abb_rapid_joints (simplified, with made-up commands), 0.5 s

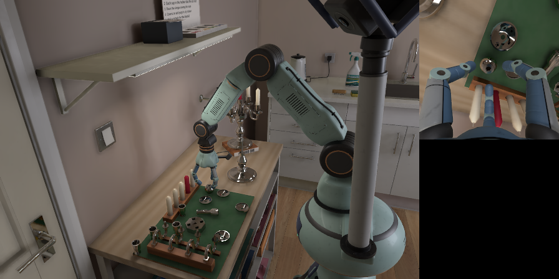R joints 7 33 106 1 35 -92, 478 -56 64, 0 0 -100, 9 100 0, 55, tips 0 -36 146, 31 18 146, -30 18 146. Torso joints 310. Base. Camera 34 921 775, 36 -83 -43, -92 -38 -4
MoveAbsJ [6.6,33.5,106.3,1.2,35.0,-92.2], v10, fine, tool0;
g_MoveTo 55.1;
Set_thumb [0.0,-35.7,146.4];
Set_index [31.1,17.8,146.4];
Set_middle [-30.4,17.6,146.2];
Set_torso [309.5];
Set_base [0.0,0.0,0.0];

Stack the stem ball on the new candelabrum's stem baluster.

MoveAbsJ [6.7,37.6,106.4,1.4,30.8,-92.5], v80, fine, tool0;
g_MoveTo 38.9;
Set_thumb [0.0,-26.3,146.4];
Set_index [23.3,13.8,146.4];
Set_middle [-24.1,14.1,146.2];
Set_base [0.0,-0.1,0.0];
